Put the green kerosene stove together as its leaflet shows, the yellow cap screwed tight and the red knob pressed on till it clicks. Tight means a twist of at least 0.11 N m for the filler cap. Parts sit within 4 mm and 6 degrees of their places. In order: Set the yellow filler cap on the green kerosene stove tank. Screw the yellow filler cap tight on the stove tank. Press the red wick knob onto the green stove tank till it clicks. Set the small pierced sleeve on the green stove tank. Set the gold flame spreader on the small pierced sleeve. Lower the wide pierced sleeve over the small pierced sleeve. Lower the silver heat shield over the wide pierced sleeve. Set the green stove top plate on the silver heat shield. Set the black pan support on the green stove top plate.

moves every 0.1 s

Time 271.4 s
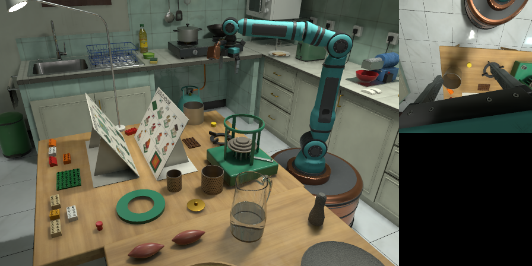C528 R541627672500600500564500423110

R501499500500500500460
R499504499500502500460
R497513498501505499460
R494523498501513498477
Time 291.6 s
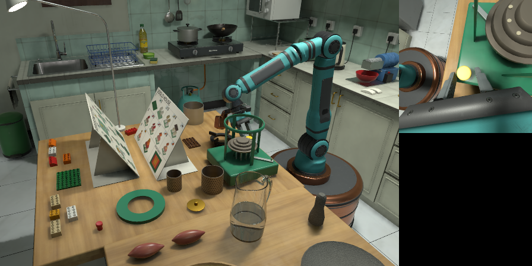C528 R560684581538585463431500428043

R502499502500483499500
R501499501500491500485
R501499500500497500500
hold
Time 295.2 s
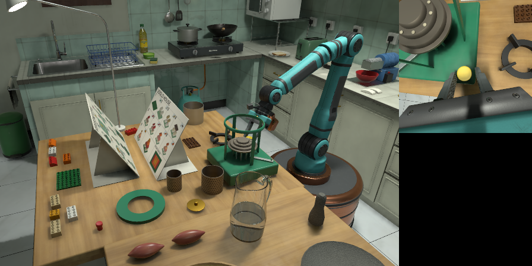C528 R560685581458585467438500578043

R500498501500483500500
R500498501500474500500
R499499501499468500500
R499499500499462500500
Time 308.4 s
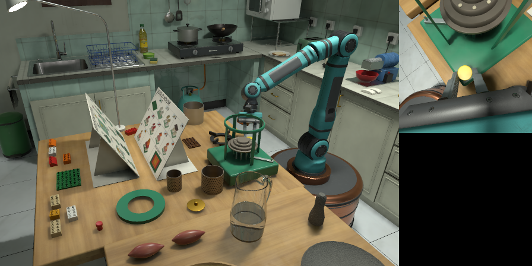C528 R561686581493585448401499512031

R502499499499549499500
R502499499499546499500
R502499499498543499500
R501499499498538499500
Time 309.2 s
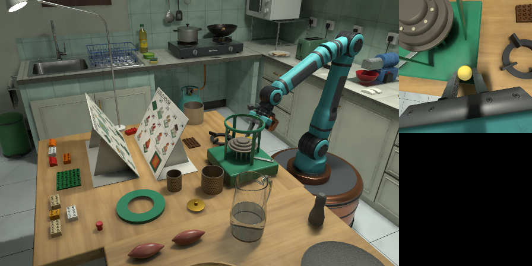C528 R561686581458585467437499578031

hold
hold
hold
R499498501499500500512
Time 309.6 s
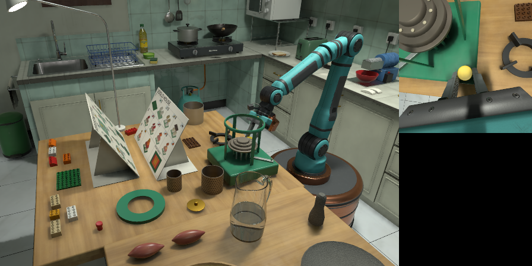C528 R561686581458585467438500579031

hold
R500499501500500500500
R500499501500495500500
R500498502500487500500
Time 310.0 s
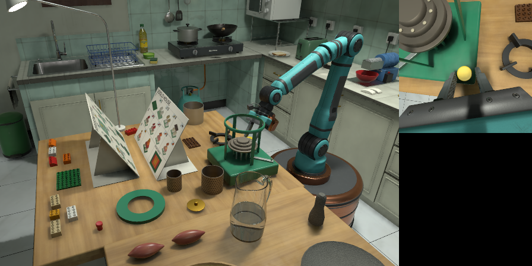C528 R561686582459585466436500577043

R499498502500477500500
R499498501500470500500
R499499500500465500500
R499499500500459500500
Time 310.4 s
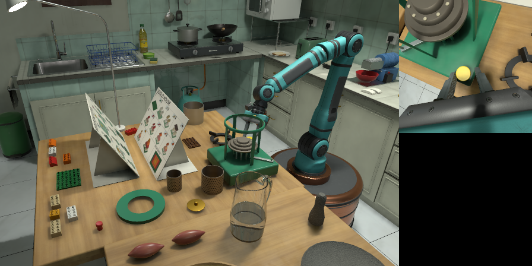C528 R560686582473585455415500552043

R500499499499453500500
R500498499499447500500
R500498498499441500500
R500498498499437500500
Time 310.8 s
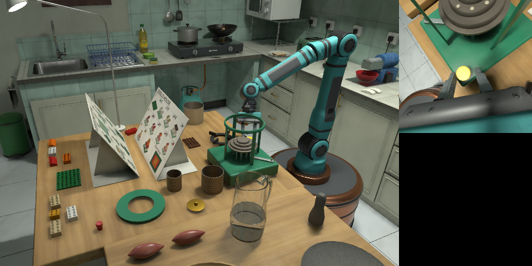C528 R560685581503585448400500495043

R501499499499435500500
R502499500499438500500
R503499500499444500500
R503498501500454500500
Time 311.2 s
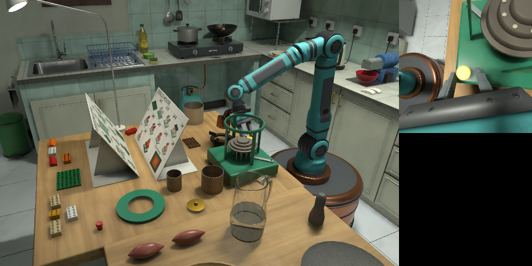C528 R560685581535585460425500434043

R503499502500465499500
R503498502500477499500
R502499501500487500500
R502499500500494500485
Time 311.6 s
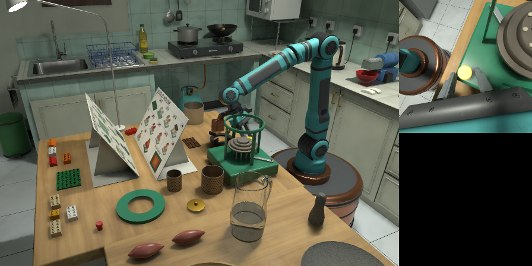C528 R561685581544585471445500416042

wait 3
R501500501
hold
R502500501500505500500
R502500502500512500500
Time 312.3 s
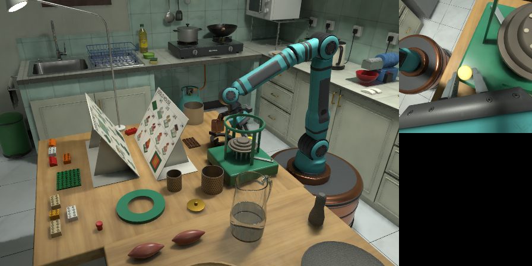C528 R561685581544585471445500416031

R503500502500523500500
R503500502500534500500
R503500502501542500500
R504500502501546499500
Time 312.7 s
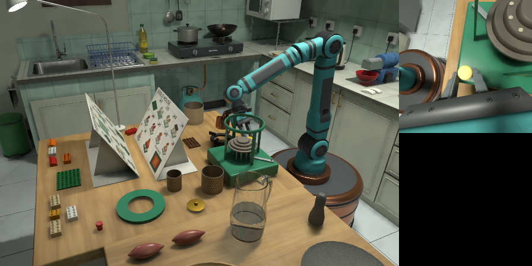C528 R561685581532584457421499439031

R504500501501548499500
R504500501501549499500
R503500500501549499500
R503500500500549499500
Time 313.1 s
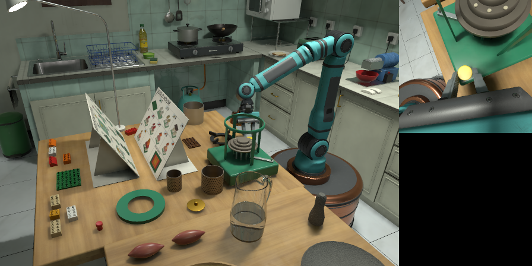C528 R561686581505585447401499489031

R503500500500549498500
R503499499499549499500
R502499500499547499500
R502499500499543499500
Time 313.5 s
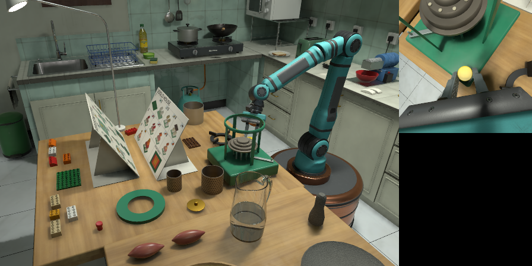C528 R561686581477585452409499542032

R502498500499539499500
R501498501499533499500
R500497501499527500500
R500497501499517500500
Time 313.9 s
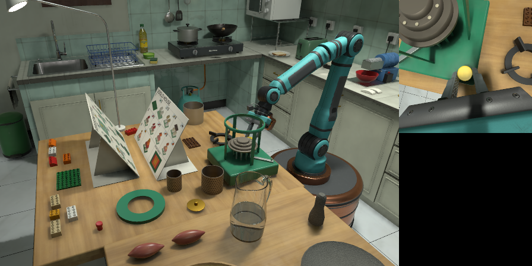C528 R561686581461585464432500573032

hold
hold
hold
hold
hold
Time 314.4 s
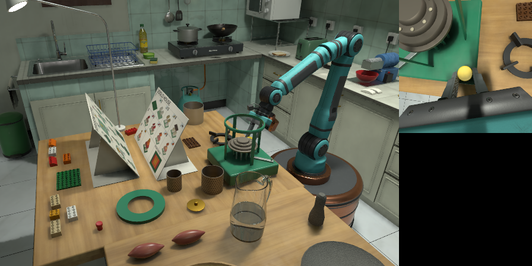C528 R561686581459585467437500578031

R500497501500501501512
hold
hold
hold
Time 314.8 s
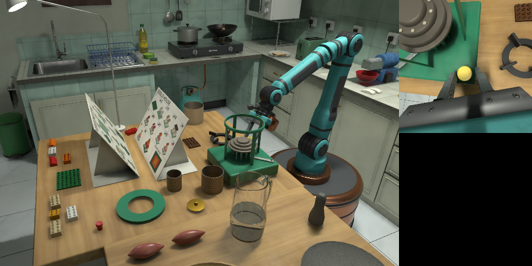C528 R561686581458585467438500578043

hold
hold
R505492504
R509484507
R511476510
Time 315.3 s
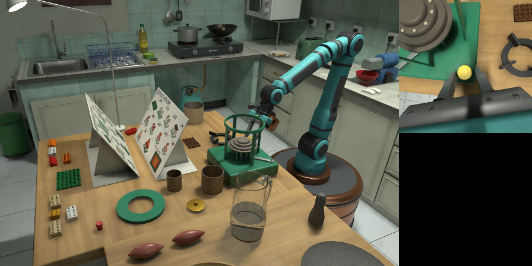C528 R562684582458585467438500578043

R509474512
R499477516
R488480521500500499500
R473482528500498499500
